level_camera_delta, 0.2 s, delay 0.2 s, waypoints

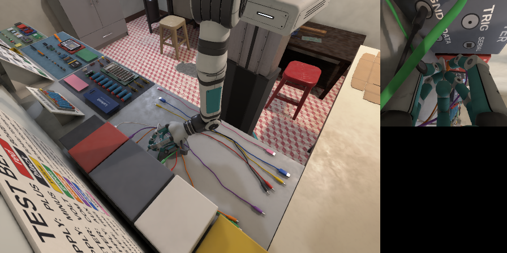R -169 617 375, -92 32 -23, -37 -47 80, 16, tips 0 -18 147, 28 -9 147, 6 7 146, 12 -17 93, -8 -3 146. Base. Camera 669, -2 80 60, 100 3 0

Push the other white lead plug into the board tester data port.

R507500491475507486498t500500500i500500500m498499498r500500500l502501498 B500499500
